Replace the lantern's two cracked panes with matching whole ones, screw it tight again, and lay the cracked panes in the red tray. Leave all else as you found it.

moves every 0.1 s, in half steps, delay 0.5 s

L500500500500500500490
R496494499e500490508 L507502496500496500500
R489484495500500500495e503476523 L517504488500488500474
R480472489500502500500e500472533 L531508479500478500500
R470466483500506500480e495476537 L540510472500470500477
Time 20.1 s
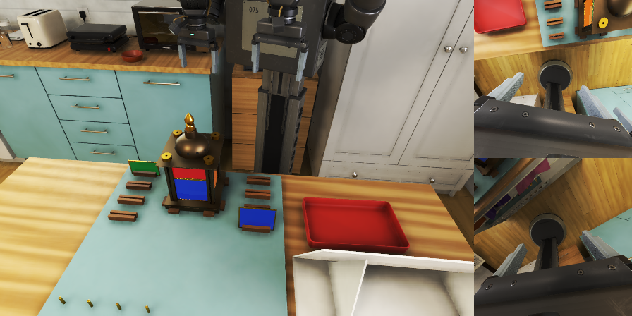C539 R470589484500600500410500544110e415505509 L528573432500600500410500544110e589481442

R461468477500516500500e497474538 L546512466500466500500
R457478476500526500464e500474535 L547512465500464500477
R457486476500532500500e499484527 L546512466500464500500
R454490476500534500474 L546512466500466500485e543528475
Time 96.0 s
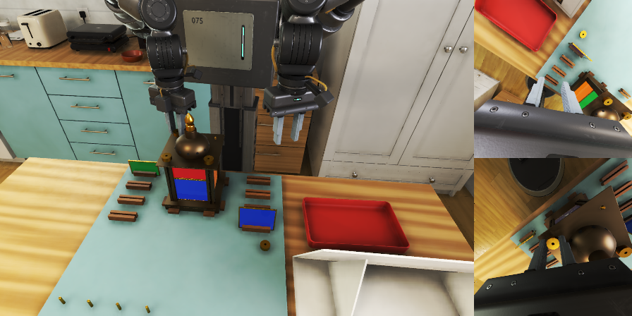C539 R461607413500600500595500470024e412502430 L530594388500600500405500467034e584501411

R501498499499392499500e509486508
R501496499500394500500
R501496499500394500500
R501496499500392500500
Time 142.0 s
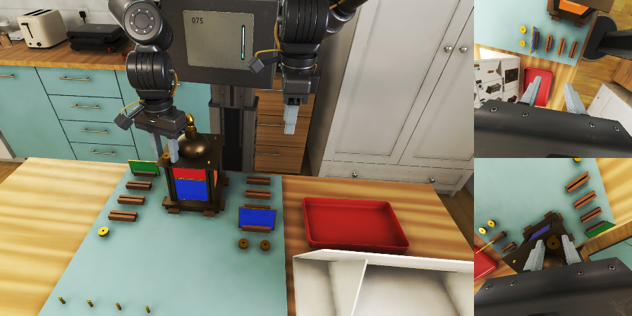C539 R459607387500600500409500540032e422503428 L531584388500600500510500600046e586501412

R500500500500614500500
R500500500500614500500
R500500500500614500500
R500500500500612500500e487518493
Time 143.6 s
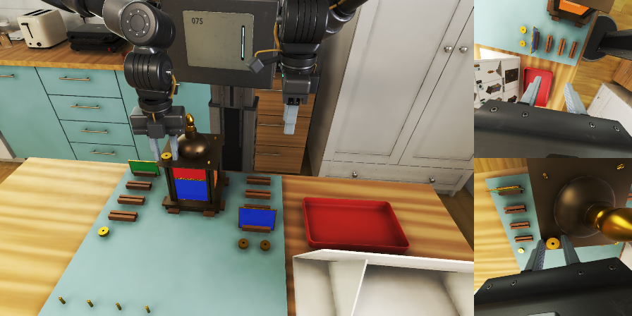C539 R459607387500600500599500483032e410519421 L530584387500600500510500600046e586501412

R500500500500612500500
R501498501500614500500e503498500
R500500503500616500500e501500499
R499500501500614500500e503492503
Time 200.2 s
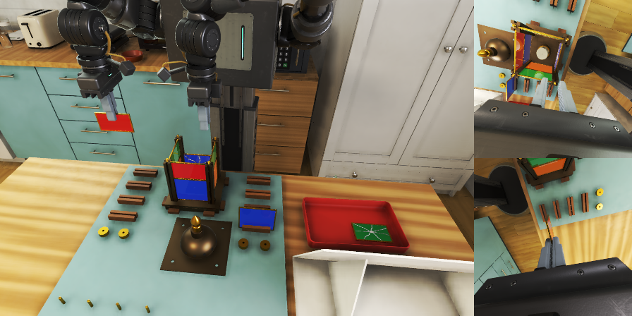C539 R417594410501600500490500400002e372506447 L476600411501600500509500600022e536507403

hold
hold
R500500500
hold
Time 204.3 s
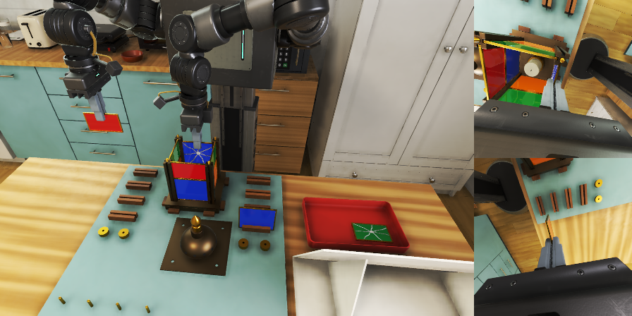C539 R415593410500600500490500400002e370505449 L474612412500600500510500600002e530515400

L565470449492500500500
L586492432490500502500
L591502429490500502500
L590506431489500500500
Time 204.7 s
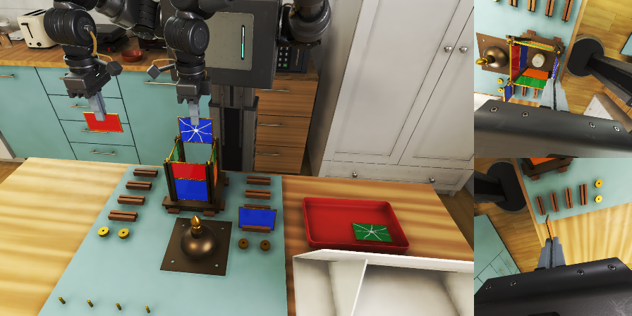C539 R415593410500600500490500400002e370505449 L475593411500600500510500600002e535502406

L590506431489500500500e582502500
L590506434489500500500
L592508438489500500500
L595518443487498499500
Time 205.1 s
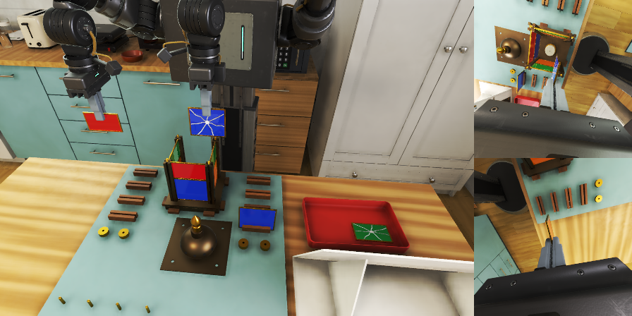C539 R415593410500600500490500400002e370505449 L491587399499600494510506599002e552501405

L597528446483498501500
L598536455476500502500e588530512
L598542463468500502500
L594548473465500502500
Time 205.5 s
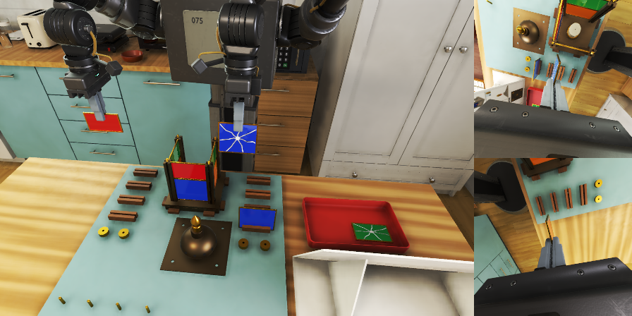C539 R415593410500600500490500400002e370505449 L507588386498599487510513599002e569503405

L593556480465500502500
L592560485465500502500
L590560486465500502500e593574527
L589560487466500504500e597584540
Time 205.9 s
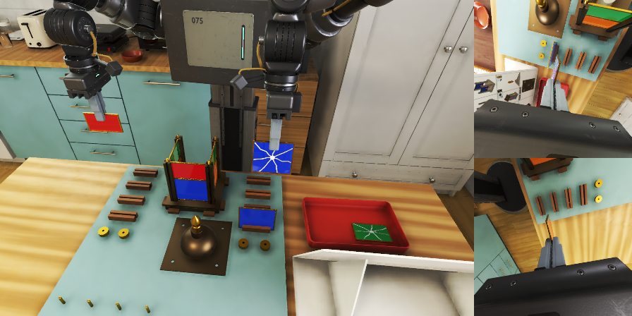C539 R415593410500600500490500400002e370505449 L527594375497596473509527596002e588509407

L585562489466500504500
L568568492473500502500
L548570496482498502500
L525560496490498502500
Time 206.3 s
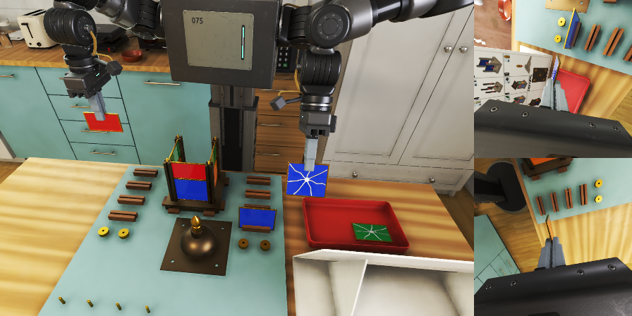C539 R415593410500600500490500400002e370505449 L547606371495586450508550586002e608524411

L510544498
L500522500
hold
hold
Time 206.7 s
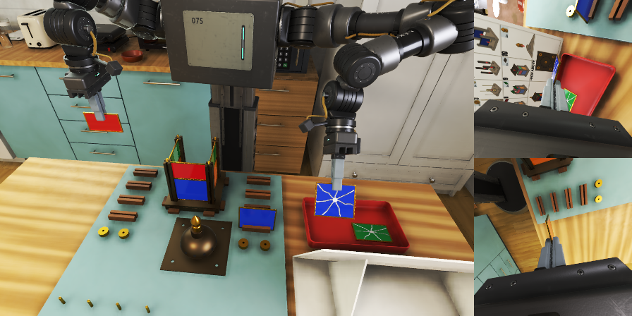C539 R415593410500600500490500400002e370505449 L563620369494574433507567574002e625544421

L499500501
hold
hold
hold
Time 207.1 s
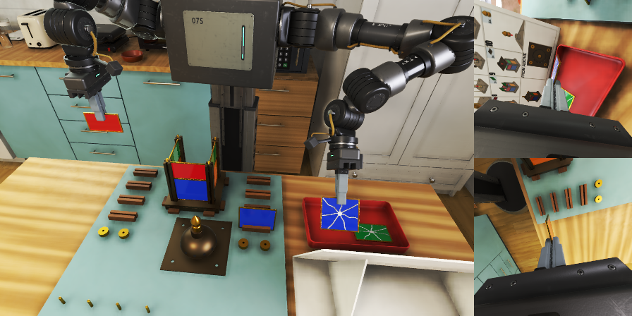C539 R415593410500600500490500400002e370505449 L565628368494572431506569572002e628550423

L497500500
hold
hold
hold
L500510500
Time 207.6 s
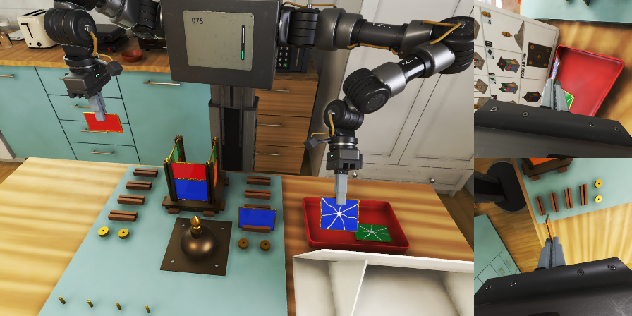C539 R415593410500600500490500400002e370505449 L565628369494572431506569572002e628550423

L500520500
L500528500
L500530500
L500530500
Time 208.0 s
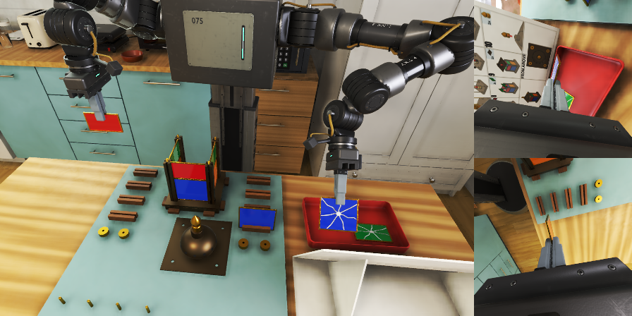C539 R415593410500600500490500400002e370505449 L565628369494572431506569572002e628550423

L499526501
L500522503
L501520501499500499520
L500512500
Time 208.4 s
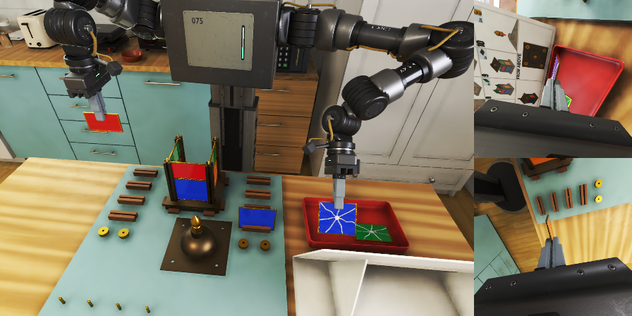C539 R415593410500600500490500400002e370505449 L564634368494572431506569572002e628554423

L500504500
hold
L500502503
L500506508
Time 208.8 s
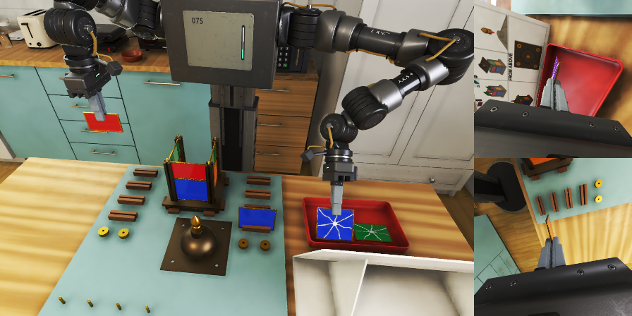C539 R415593410500600500490500400002e370505449 L565639369494572431506569572006e629558423

L500510514e503506506
L501514520e506508508
L501516523e507512513
L501516523e509516514
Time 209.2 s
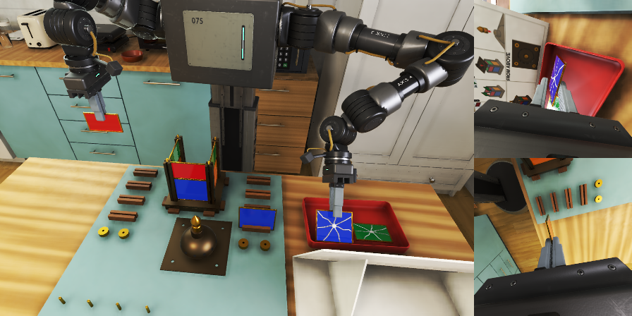C539 R415593410500600500490500400002e370505449 L565639369494572431507570571022e629558423

L502516521e509518514
L502514518e509516514
L501514517e512514514
L500506511e507506507
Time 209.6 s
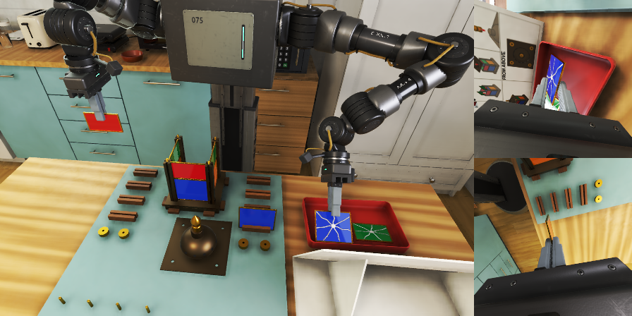C539 R415593410500600500490500400002e370505449 L565642372494572431507569572022e630560425

hold
hold
hold
hold
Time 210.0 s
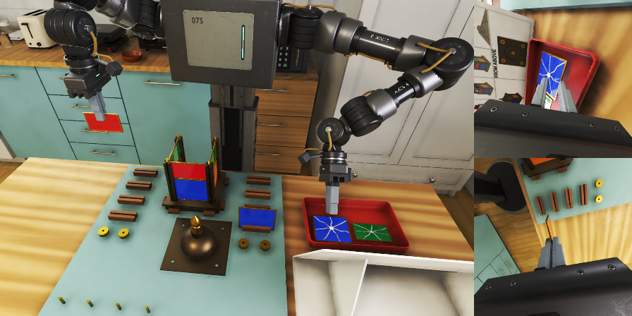C539 R415593410500600500490500400002e370505449 L565646377494572431507569572022e631564428

hold
hold
L503500500
hold
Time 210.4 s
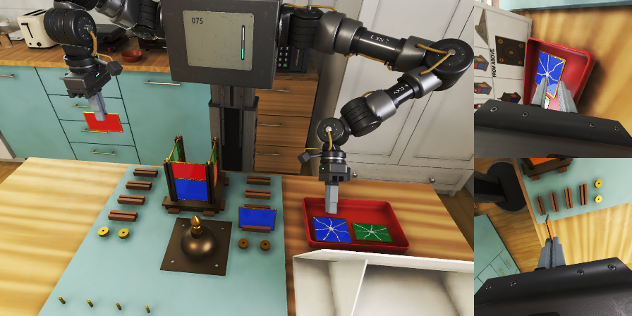C539 R415593410500600500490500400002e370505449 L565646377494572431507570572022e632564428

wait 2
L499488504504502501500
L496474507511502500500e490474482
L493456510520500499500e470448458
L489442506524500498500e457424443
L479432494530498495500
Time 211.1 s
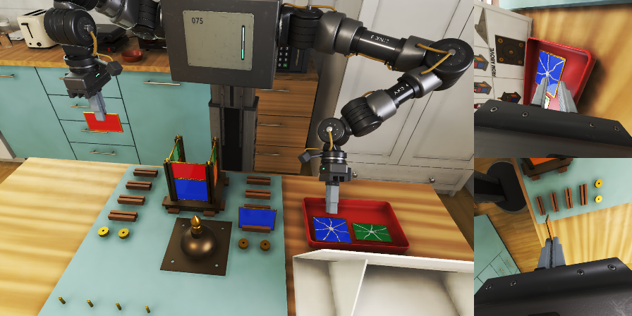C539 R415593410500600500490500400002e370505449 L566646377494572431507570572022e632564428

L466426484535498495500
L456426480538498495500
L446432479539498493500
L430444478538500495500
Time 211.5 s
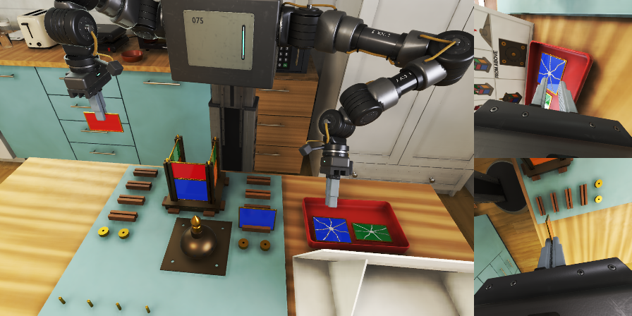C539 R415593410500600500490500400002e370505449 L564638378493579439507561579022e628554422

L416460478534500496500e397436446
L405482479530500498500e388452447
L397496478527500498500
L393506479524500498500
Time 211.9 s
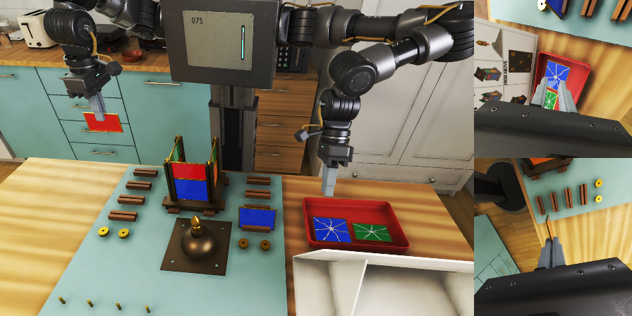C539 R415593410500600500490500400002e370505449 L555623375496592461508539592022e613536411

L396510479524502498500
L409518483521502498500
L423526485517500499500
L455530493510500501500
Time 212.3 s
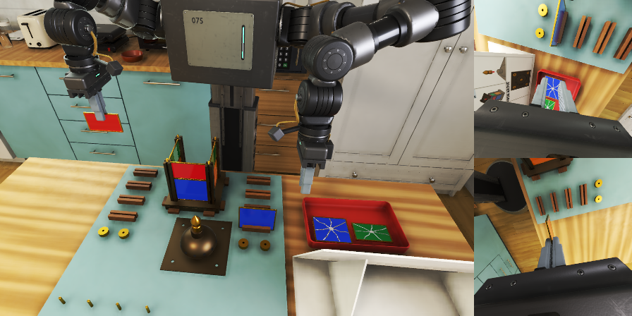C539 R415593410500600500490500400002e370505449 L536618370498599483509517598022e591527400

L483526498503500500500
L499518499
L500510500
hold
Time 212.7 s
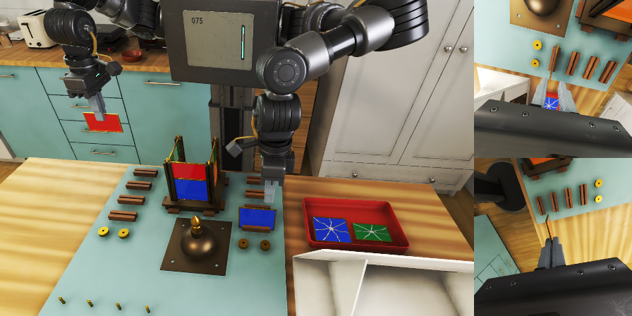C539 R415593410500600500490500400002e370505449 L517622367500600499510501600022e569530392

L499502501
hold
hold
hold
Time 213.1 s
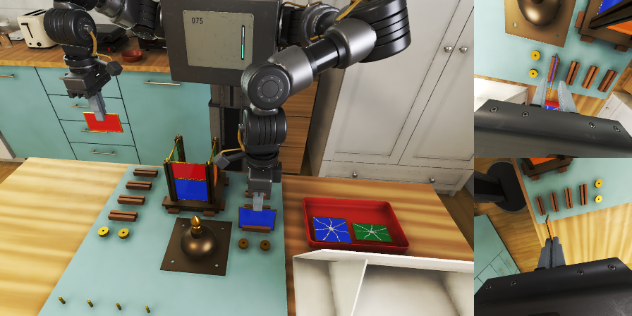C539 R415593410500600500490500400002e370505449 L514626366500600500509500600022e565533391

L503508500
L501516499e499504499
L500522500
L500524500
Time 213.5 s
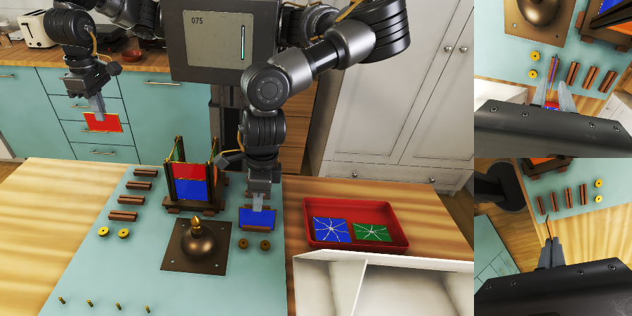C539 R415593410500600500490500400002e370505449 L514626366500600500510500600022e565533391

L500524500
L500520500
L501512501
hold
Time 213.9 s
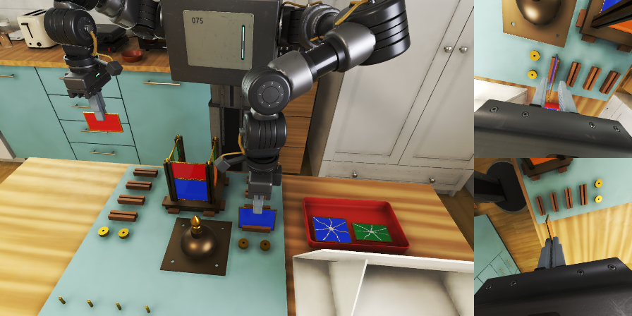C539 R415593410500600500490500400002e370505449 L514630366500600500510500600022e565534390

hold
L500498500500500500478
hold
hold
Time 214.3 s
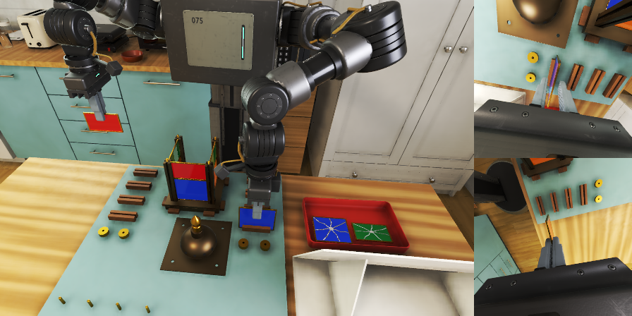C539 R415593410500600500490500400002e370505449 L514633366500600500510500600022e565537390

L500500500
hold
hold
L500484500
L500464500
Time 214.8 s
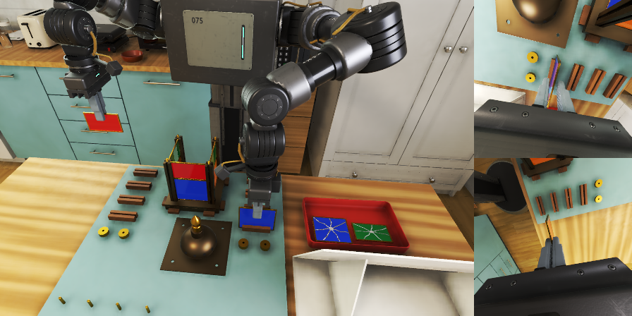C539 R415593410500600500490500400002e370505449 L514633366500600500510500600003e565537390

L500438500
L499418501
L500404503e505434521
L499396504e501426525
L496392513e498414534
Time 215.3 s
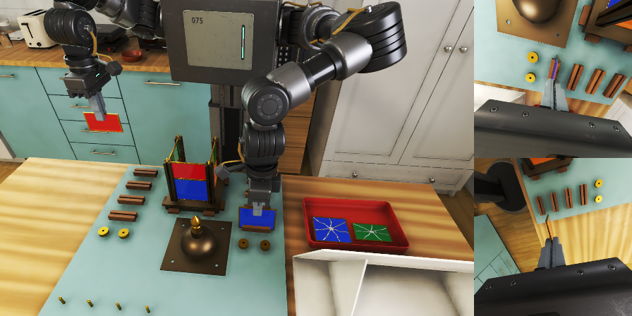C539 R415593410500600500490500400002e370505449 L514630366500600500510500600002e565535390

L492394523e495418537
L483406536e491428536
L468420549e483432536
L450446562e470446529
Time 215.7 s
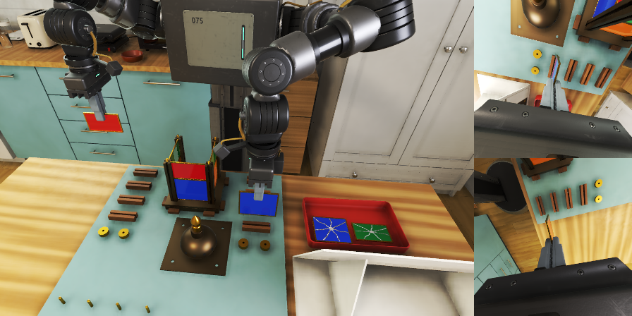C539 R415593410500600500490500400002e370505449 L514611366500600500509500600002e566522394

L434472573e461466518
L429488576
L426492576
L424494577
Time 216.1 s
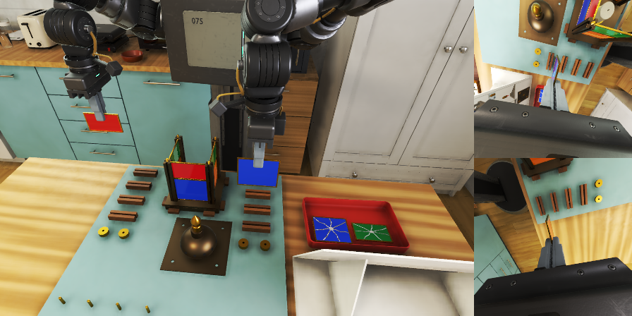C539 R415593410500600500490500400002e370505449 L512593372500600499510501600002e564506402

L426494576
L426494576
L427496574e434490515
L438502563e441494513
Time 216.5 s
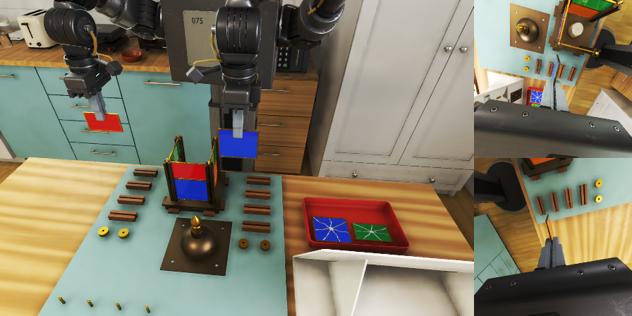C539 R415593410500600500490500400002e370505449 L498587387500600499509500600002e555501405

L452510548e454502508
L475520526
L492522509
L499516501
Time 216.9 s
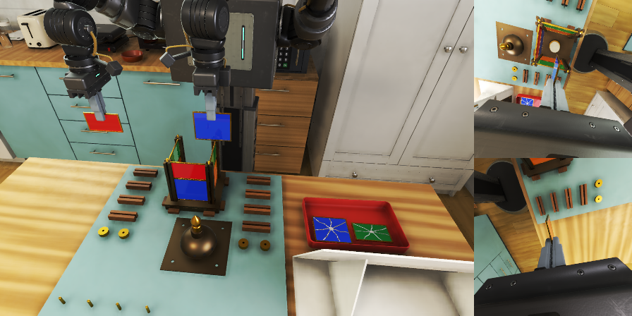C539 R415593410500600500490500400002e370505449 L481586405500600500509500600002e541500407

L501510501
hold
L499502501
hold
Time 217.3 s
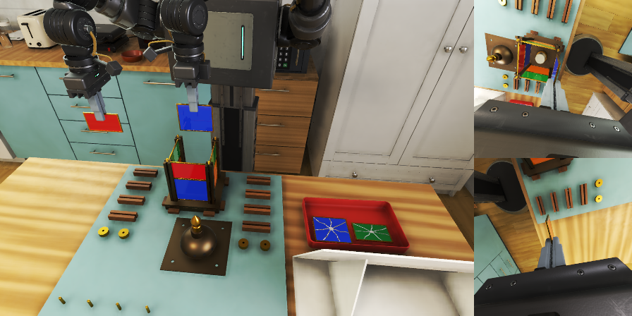C539 R415593410500600500490500400002e370505449 L474589412500600500510500600002e534501407

hold
hold
L500500500
L500504500
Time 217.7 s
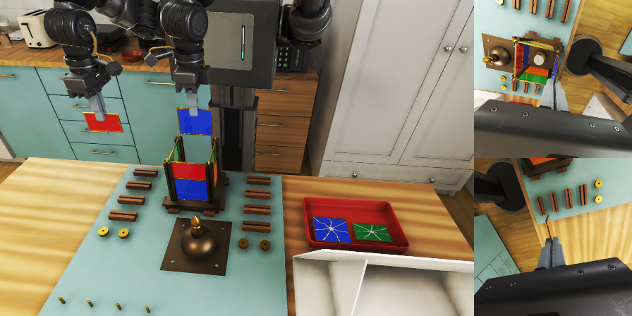C539 R415593410500600500490500400002e370505449 L474591412500600500510500600002e534502407

L500508500
L500512500
L500512500
L500510500
L501508501
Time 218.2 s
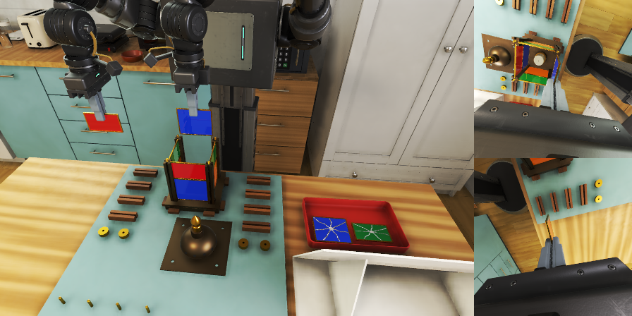C539 R415593410500600500490500400002e370505449 L474591412500600500510500600002e534502406

L501508501
hold
L500502500
hold
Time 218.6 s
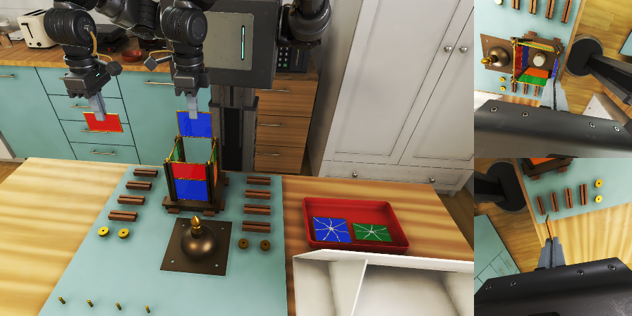C539 R415593410500600500490500400002e370505449 L474593412500600500510500600002e533504406

hold
hold
L500516500
L500536500
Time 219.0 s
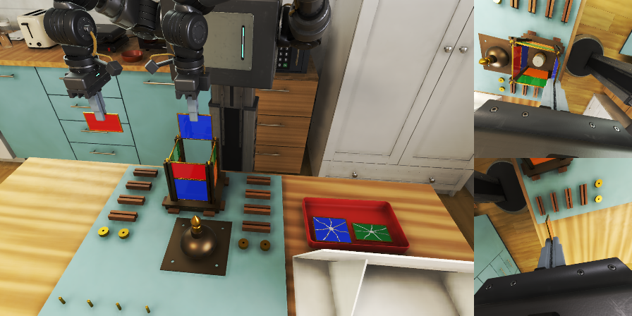C539 R415593410500600500490500400002e370505449 L474595412500600500510500600002e533505405

L500554500
L500562500
L500566500e484540482
L501566501e484540485
L501564501e485542483
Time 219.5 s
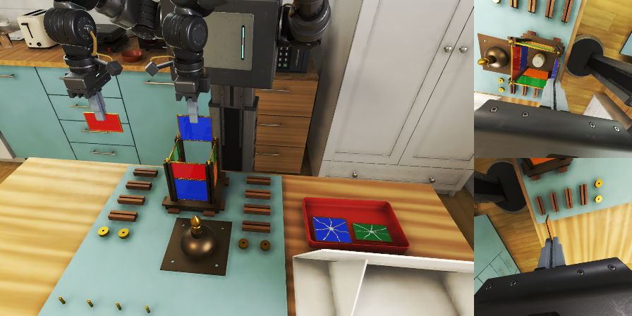C539 R415593410500600500490500400002e370505449 L474598412500600500510500600002e532507404

L500564503e485546483
L499558501e485542486
L500552500e488538489
L500536500
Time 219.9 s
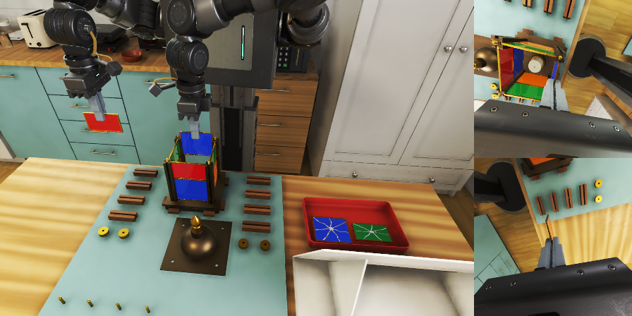C539 R415593410500600500490500400002e370505449 L474614412500600500509500600002e529516400

L500524500500500500520
L501512501
hold
hold
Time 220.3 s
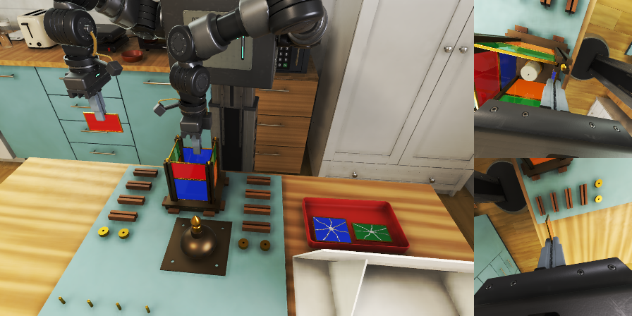C539 R415593410500600500490500400002e370505449 L474624412500600500510500600002e526525397

hold
hold
hold
L500482500
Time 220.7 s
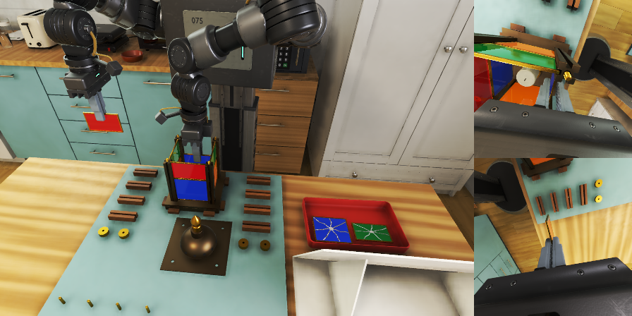C539 R415593410500600500490500400002e370505449 L474628412500600500510500600022e525527396

L500460500
L500436500
L500420500
L501412501e522434523
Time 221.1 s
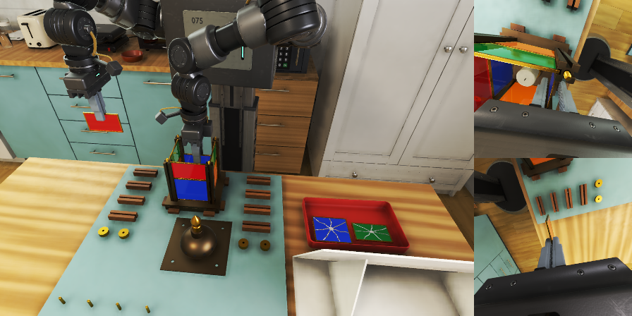C539 R415593410500600500490500400002e370505449 L474628412500600500510500600022e525527396

R504500501 L503410497500500500503e525434526
R521498501 L516426474e536450517
R542498502 L530448445500500500508e547468506
R571498501 L544482421
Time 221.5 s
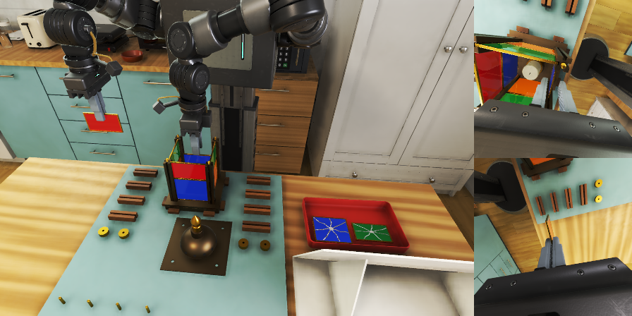C539 R415593410500600500490500400002e370505449 L474613412500600500510500600022e528519399

R593498500 L552506406500500500504
R609496501 L555516401
R612496504 L554518402500500500505
R611496505e591488462 L552518404
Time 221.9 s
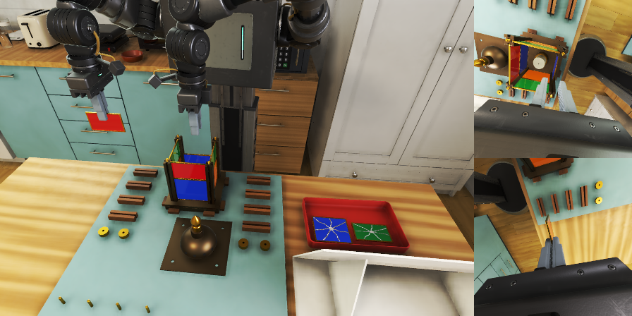C539 R419593410500600500490500400002e373505447 L476600406500600500510500600030e535508402

R612496507e594488468 L554516402499500499504
R613496505e597492470 L554518402
R610496502 L548520402499500501505
R595504501 L527526407e481526488
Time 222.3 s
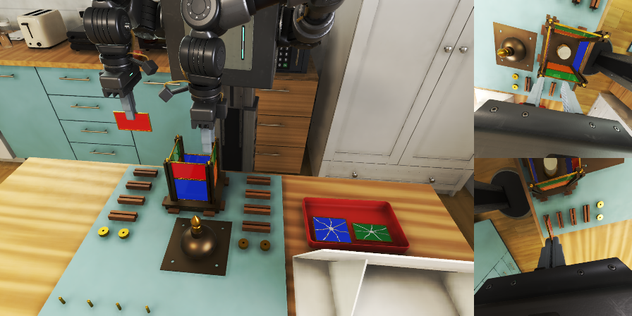C539 R440593410499600500490500400002e388503438 L487602386500600501510500600039e545511399

R574512503 L499534417
R541520503 L462538445
R513522501 L434538474
R499518501 L419536495
